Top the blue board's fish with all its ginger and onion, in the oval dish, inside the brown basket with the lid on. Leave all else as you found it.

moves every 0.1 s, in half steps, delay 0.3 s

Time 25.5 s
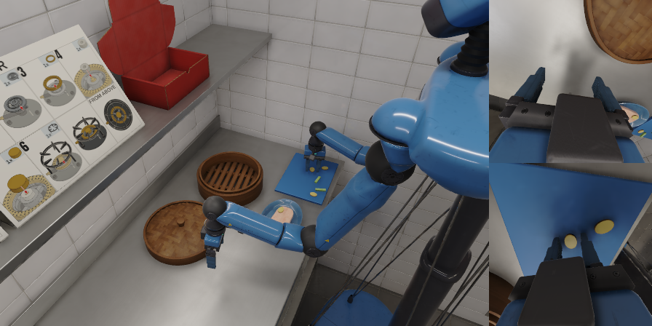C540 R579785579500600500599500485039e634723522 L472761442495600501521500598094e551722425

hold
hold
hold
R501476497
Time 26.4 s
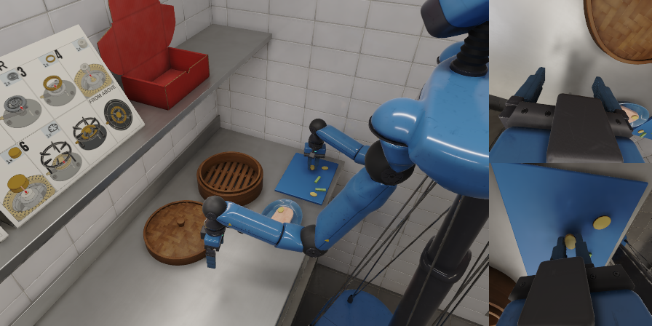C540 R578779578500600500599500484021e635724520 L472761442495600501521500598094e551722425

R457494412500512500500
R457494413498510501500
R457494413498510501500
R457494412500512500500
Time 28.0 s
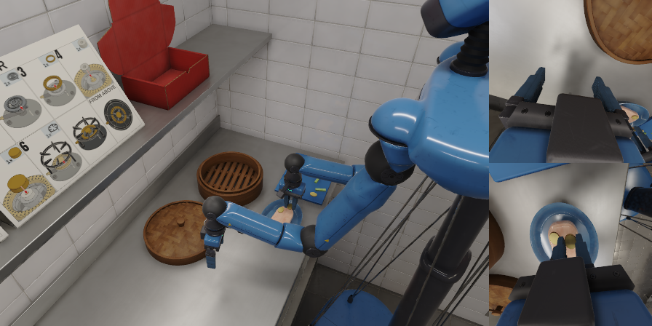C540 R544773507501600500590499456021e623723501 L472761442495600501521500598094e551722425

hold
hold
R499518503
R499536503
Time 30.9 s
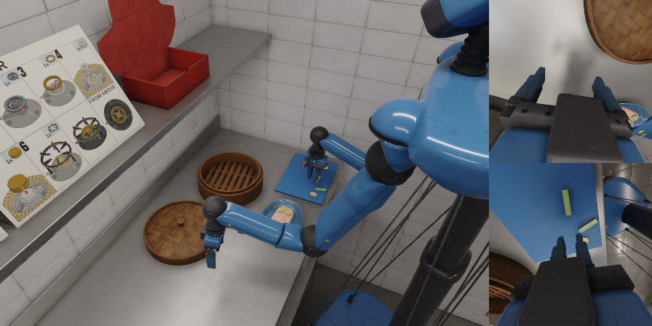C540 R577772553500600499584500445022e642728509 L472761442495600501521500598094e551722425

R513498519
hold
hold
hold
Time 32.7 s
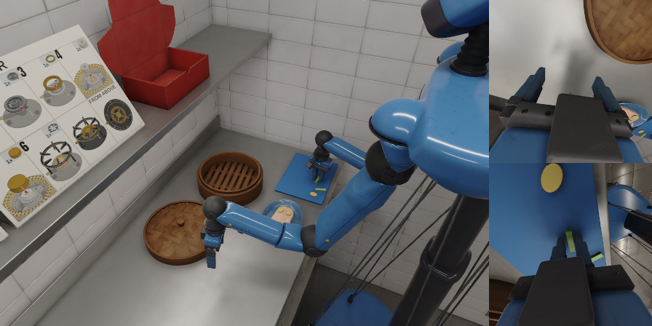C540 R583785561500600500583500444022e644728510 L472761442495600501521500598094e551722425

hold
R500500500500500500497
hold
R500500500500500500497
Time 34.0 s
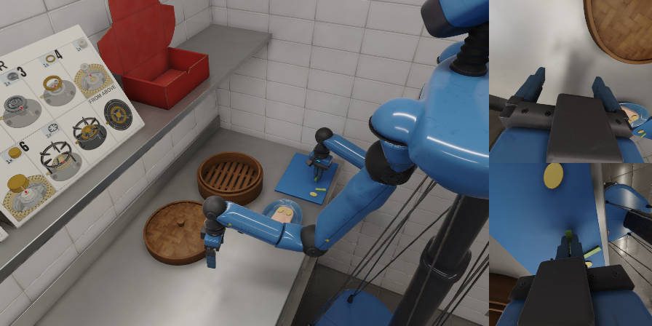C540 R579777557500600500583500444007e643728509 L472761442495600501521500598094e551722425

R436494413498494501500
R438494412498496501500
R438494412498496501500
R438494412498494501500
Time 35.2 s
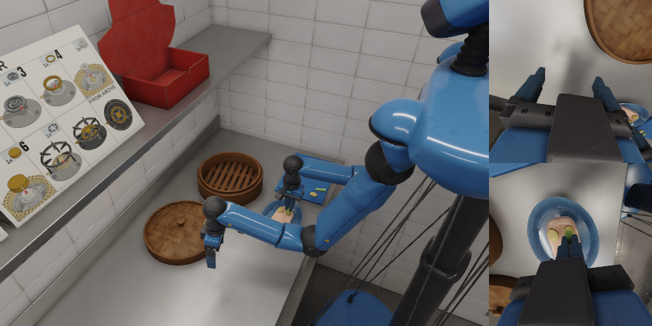C540 R541774502501600500589499455007e619721499 L472761442495600501521500598094e551722425

hold
hold
hold
hold
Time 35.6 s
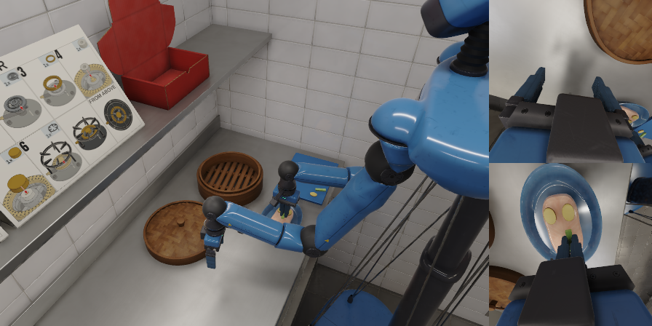C540 R538773498500600500589500455006e618721498 L472761442495600501521500598094e551722425

R500500500
R501510502
R501528504
R501536504
R500530500
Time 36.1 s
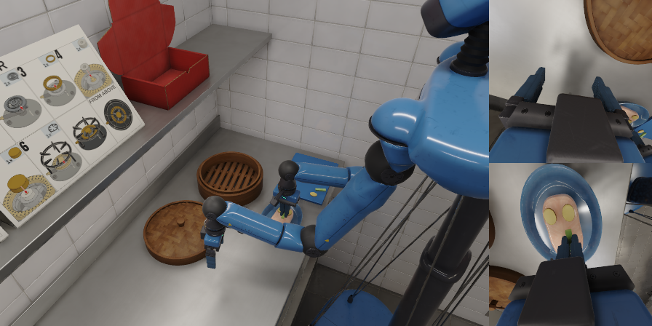C540 R538774498500600500589500455006e618721498 L472761442495600501521500598094e551722425

R500520500500500500511
hold
hold
hold
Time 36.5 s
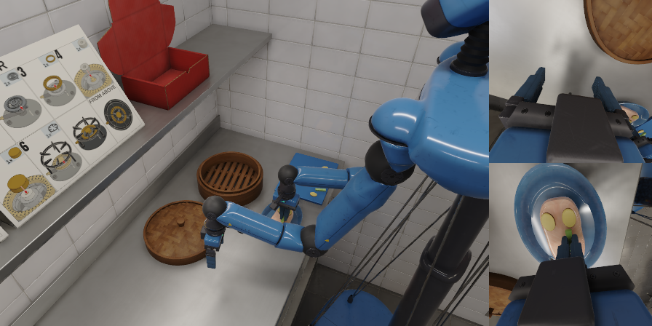C540 R538781499500600500589500455006e618721498 L472761442495600501521500598094e551722425

hold
hold
hold
hold
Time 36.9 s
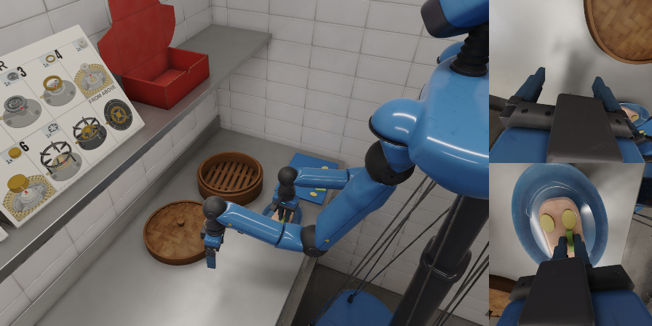C540 R538781499500600500589500455017e618721499 L472761442495600501521500598094e551722425

R503470501
R510446509500500500529
R535458538
R561482567
R575496581
R578500584
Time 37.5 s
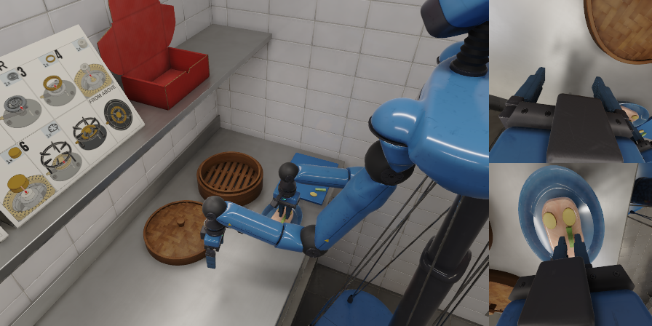C540 R540774501500600500589500455017e621722500 L472761442495600501521500598094e551722425

R577500582
R575498581501502497500
R574498579
R568500575
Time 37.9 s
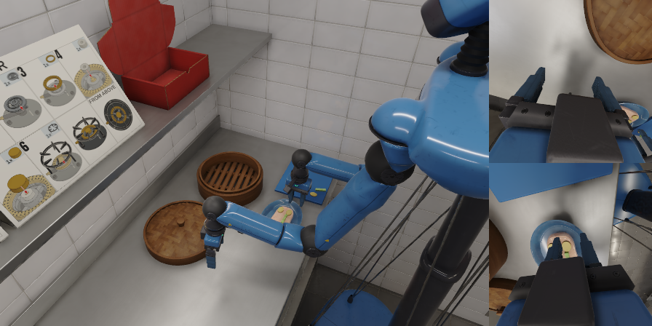C540 R556773518500600499589500455046e635727503 L472761442495600501521500598094e551722425

R556500560
R539498543
R521500522
R507500506500502500500
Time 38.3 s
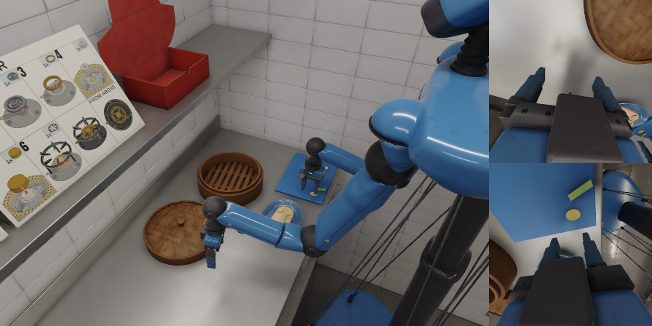C540 R571772535500600499589500454046e644728504 L472761442495600501521500598094e551722425

hold
hold
R497520497502502499500
R495540493502504499500
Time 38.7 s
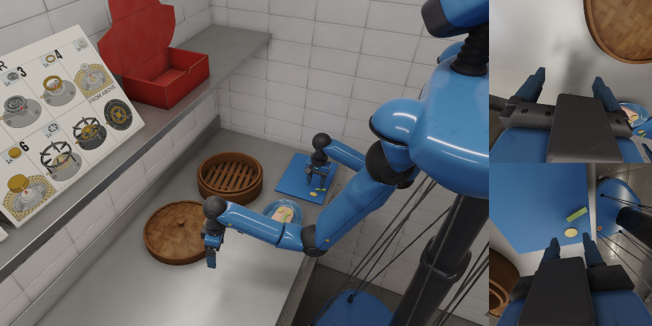C540 R575772539500600499589499454046e645729504 L472761442495600501521500598094e551722425

R497548492
R500546496
R501538497
R500526500
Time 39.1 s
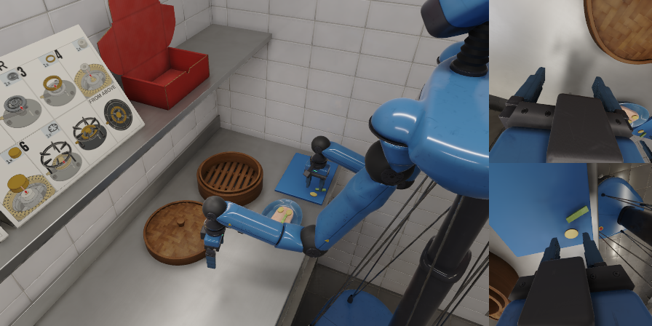C540 R574778538501600500588499452046e646729504 L472761442495600501521500598094e551722425

R500512500
hold
R500502500500502500482
hold
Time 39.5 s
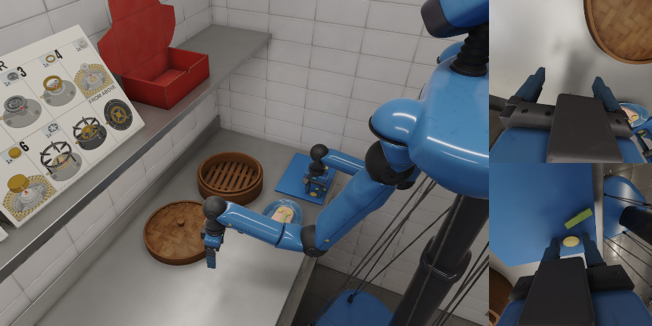C540 R574785538501600500588499452046e646729504 L472761442495600501521500598094e551722425

hold
hold
hold
hold
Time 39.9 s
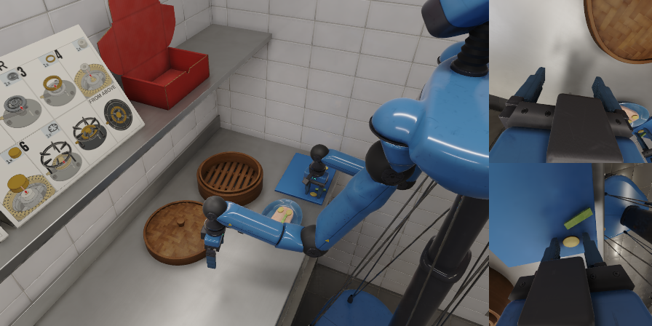C540 R574785537500600500587500451046e646729503 L472761442495600501521500598094e551722425

hold
hold
R501474497
R494448489
R469452462500498500500
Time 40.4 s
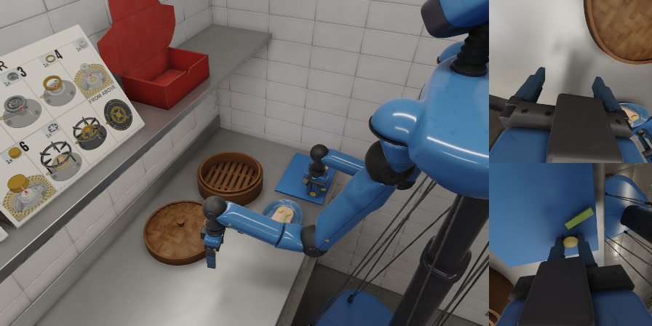C540 R574785538500600500587500451029e646729504 L472761442495600501521500598094e551722425

R448470434
R437480421500498500500
R433488418
R433492418498498501500
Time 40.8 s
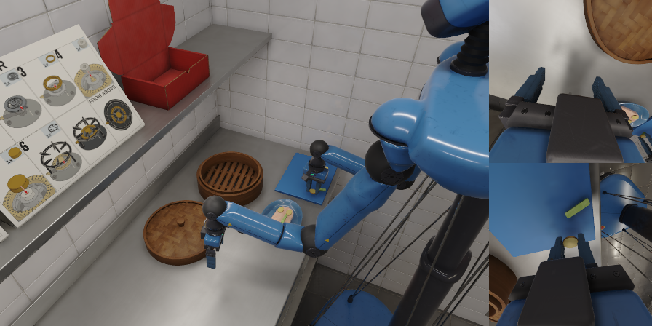C540 R570777532500600500588500452029e642728503 L472761442495600501521500598094e551722425

R435494417
R435496417498498501500
R433496418
R434496420500498500500
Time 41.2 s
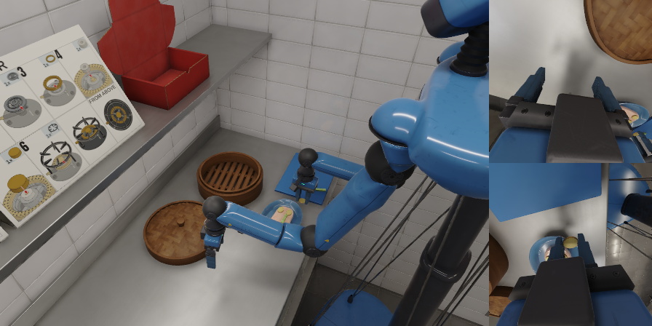C540 R555774514501600500588500453029e632726502 L472761442495600501521500598094e551722425

R440496424
R453498441498498501500
R468498459
R484498480
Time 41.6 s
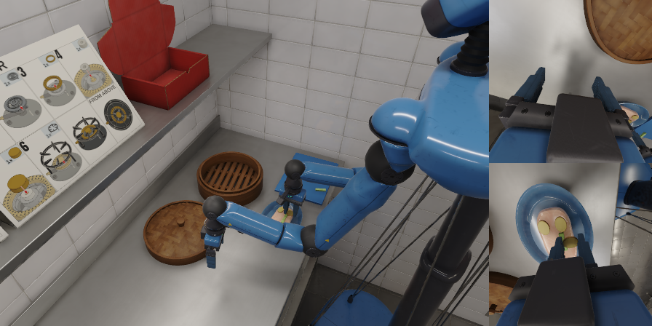C540 R541774496501600501589499455028e618721497 L472761442495600501521500598094e551722425

hold
hold
hold
hold
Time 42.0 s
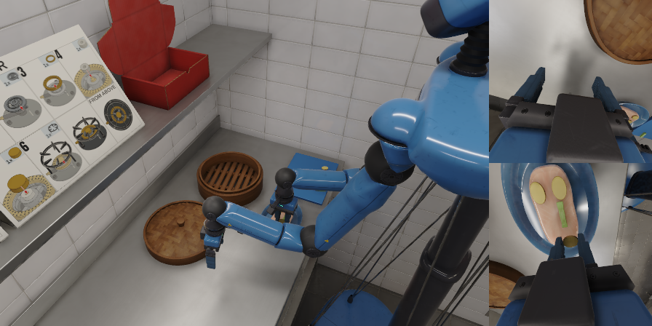C540 R535774488501600500589499455028e614719495 L472761442495600501521500598094e551722425

R499500498
R499510498
R500526500
R503534501
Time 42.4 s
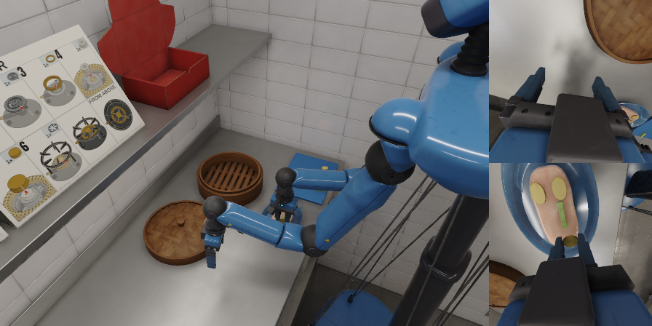C540 R535774488501600500589499455028e614719495 L472761442495600501521500598094e551722425

R503530501
R500520500501500502509
hold
hold
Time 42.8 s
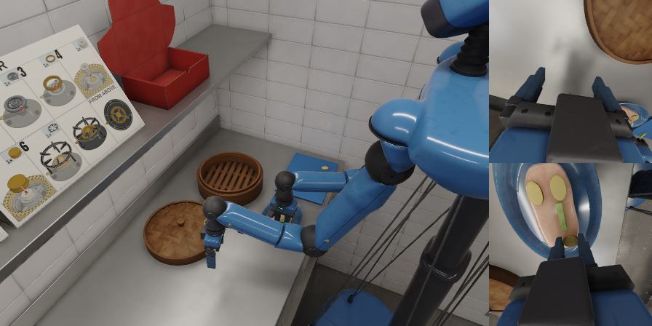C540 R535779488501600500589499455028e614719495 L472761442495600501521500598094e551722425

hold
hold
hold
R503472501
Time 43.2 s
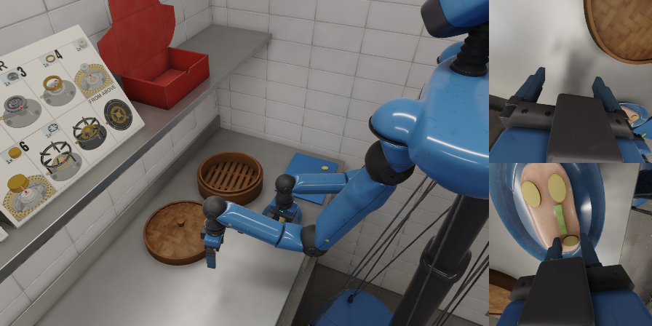C540 R535781488500600500589500455037e614719495 L472761442495600501521500598094e551722425

R508446510500502500500
R526458542500508500500
R549484574499516498500
R560496589499518498500
R561498590500518500500
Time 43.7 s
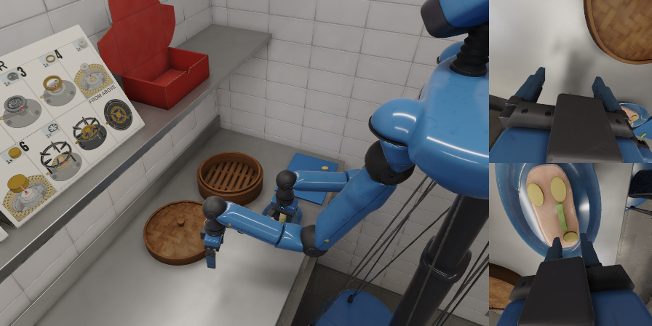C540 R536774490500600500589500454037e617720496 L472761442495600501521500598094e551722425

R559500591502520499500
R559500591502520499500
R559500589502520499500
R560500589501520497500
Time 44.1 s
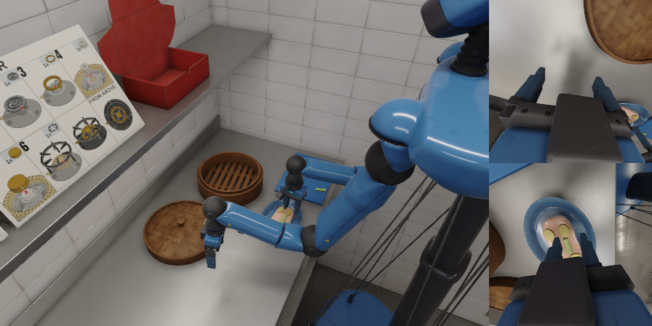C540 R549773509500600499582500442037e629725502 L472761442495600501521500598094e551722425

R561500590499518498500
R559500591500518500500
R559500591502520499500
R559500591502520499500
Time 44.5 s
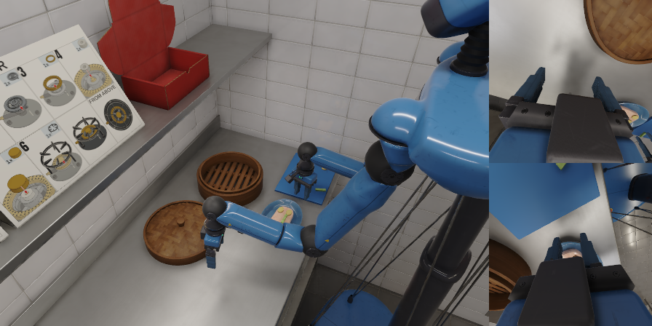C540 R562773529500600499572499431037e638727505 L472761442495600501521500598094e551722425

R559498589502520499500
R559498589502520499500
R559500591502518499500
R559500591502518499500
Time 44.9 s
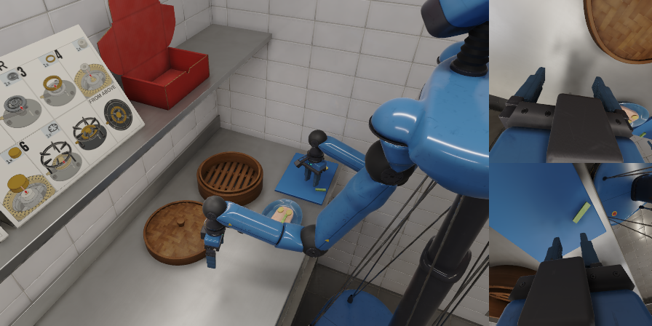C540 R575773549500600499561500421037e642728508 L472761442495600501521500598094e551722425

R557498590501520497500
R553498585501518497500
R542498568502514499500
R530500546500510500500
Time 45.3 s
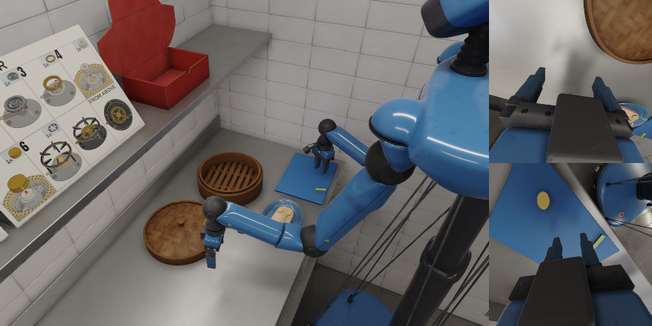C540 R588772569500600500549500413037e643727514 L472761442495600501521500598094e551722425

R515500522
hold
R500498500502500499500
hold
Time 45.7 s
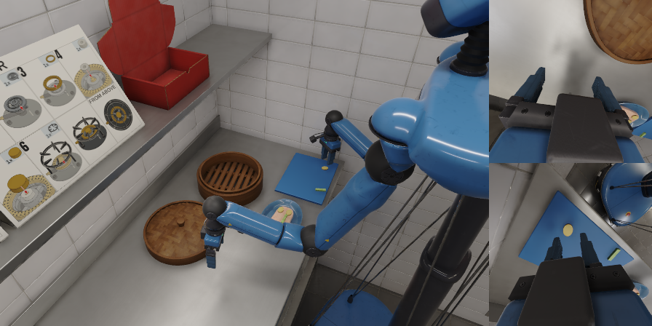C540 R596772582500600499540499408037e642726519 L472761442495600501521500598094e551722425

R500502500500502500500
R496516500500510500500
R491530499500516500500
R493544498500514500500
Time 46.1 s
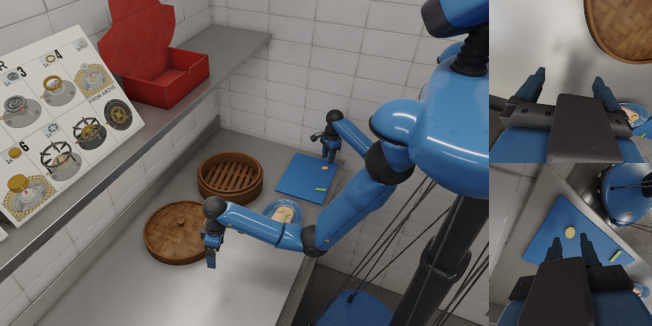C540 R596772582500600500540499408037e642726519 L472761442495600501521500598094e551722425

R496550500
R499542498500502500500
R499528498
R500514500
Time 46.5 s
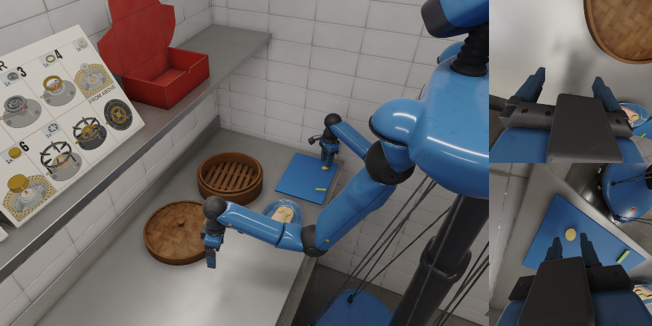C540 R595780582501600499531499405037e642726518 L472761442495600501521500598094e551722425

hold
R500502500502500499503
R500502500500500500484
hold
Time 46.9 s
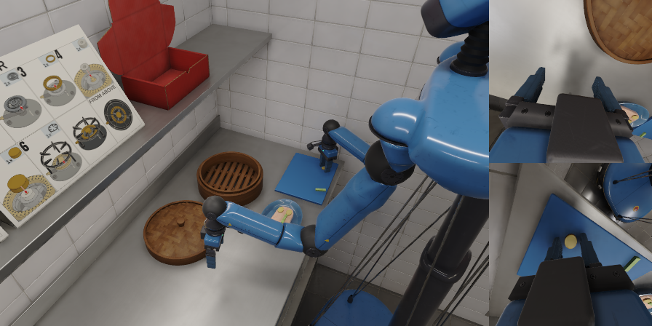C540 R595785582500600499531499405037e642726518 L472761442495600501521500598094e551722425

hold
hold
hold
hold
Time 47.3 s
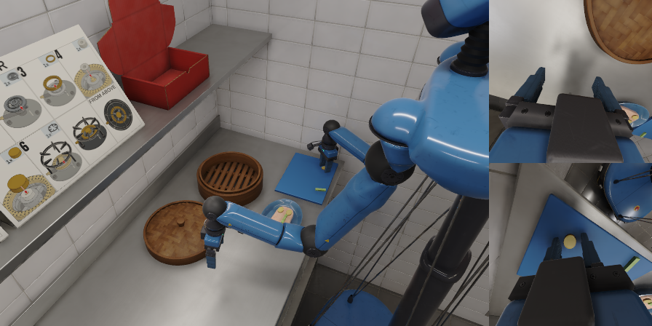C540 R595785582500600500531500405040e642726518 L472761442495600501521500598094e551722425

hold
hold
R500472496
R493448488500498500500
R468456461500490500497
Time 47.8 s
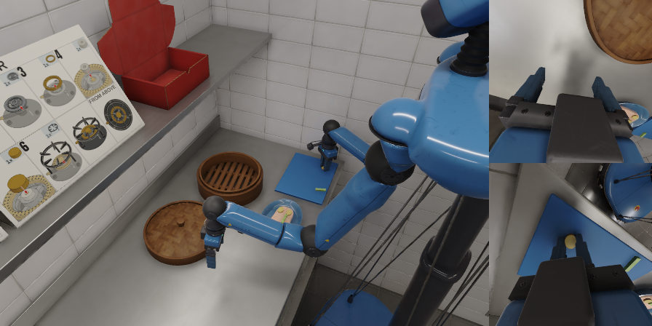C540 R595785582500600500531500405022e642726518 L472761442495600501521500598094e551722425

R446480428500482500496
R436490415500478500509
R434492414500478500500
R434494414498478501500
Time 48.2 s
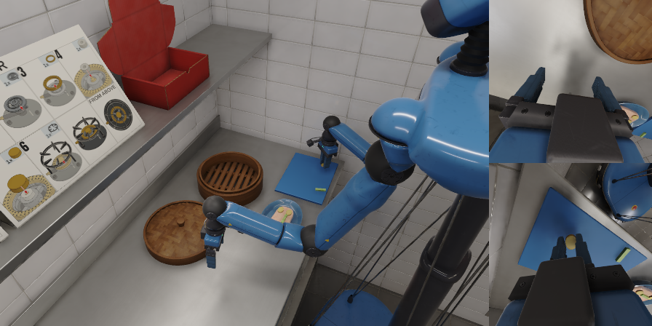C540 R590777576500600500535500406022e642727515 L472761442495600501521500598094e551722425

R435496415498478501500
R435496415498478501500
R435494415498478501500
R435494415498478501500
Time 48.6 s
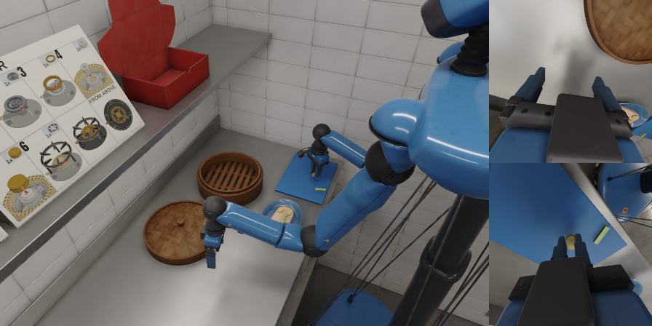C540 R576776557501600500551500414021e639727510 L472761442495600501521500598094e551722425

R434494414498478501500
R434494414500478500500
R435494415501478502500
R435496415499478503500
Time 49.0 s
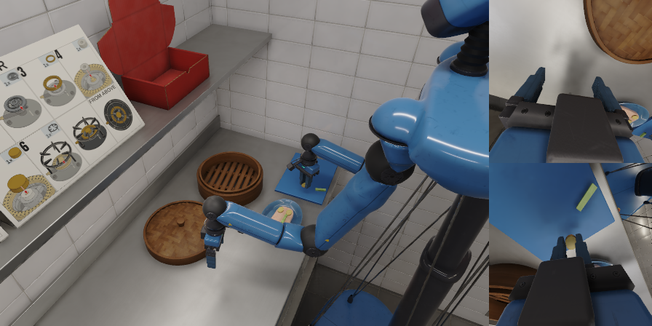C540 R561775538501600500565499424021e633726507 L472761442495600501521500598094e551722425

R435498415498478501500
R435498415498478501500
R435496415498478501500
R435496417498480501500
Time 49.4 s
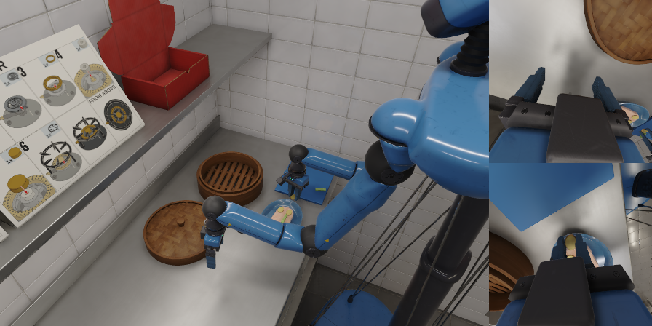C540 R545774517501600500578500437021e623723504 L472761442495600501521500598094e551722425

R439496420498480501500
R453498436501484502500
R470498458501488502500
R484498480
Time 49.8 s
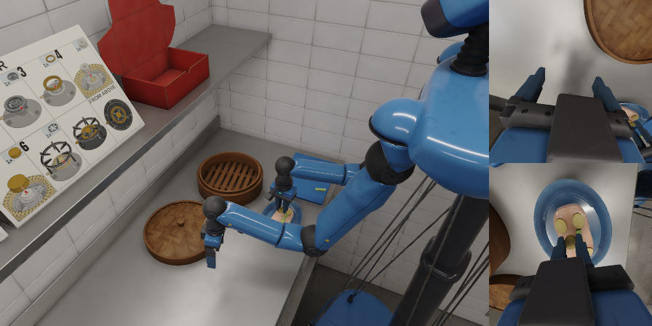C540 R532774500501600500586499449021e610716498 L472761442495600501521500598094e551722425

R496498495
hold
hold
hold
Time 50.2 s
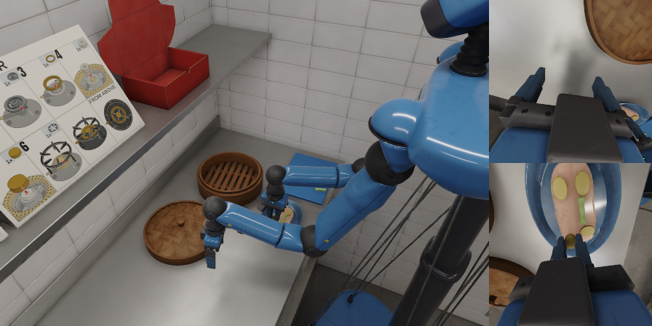C540 R526774492500600500590500455021e606714496 L472761442495600501521500598094e551722425

hold
R498518501
R499534503
R501534502
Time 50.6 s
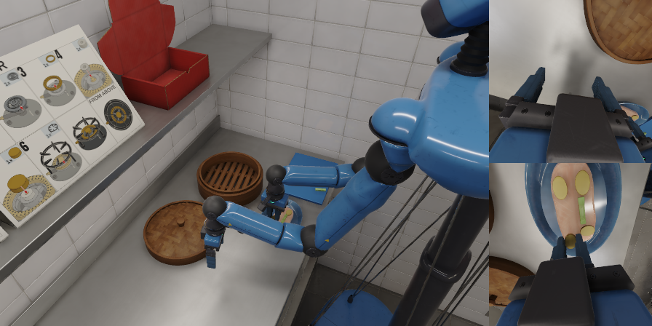C540 R526774492500600500590500455021e606714496 L472761442495600501521500598094e551722425

R500524500500500500508
R500514500
hold
hold
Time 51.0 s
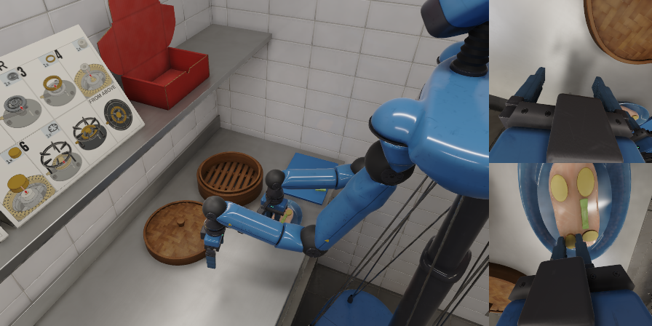C540 R526781493501600500589499455021e605713496 L472761442495600501521500598094e551722425

hold
hold
R500470500
R503446503500496500493
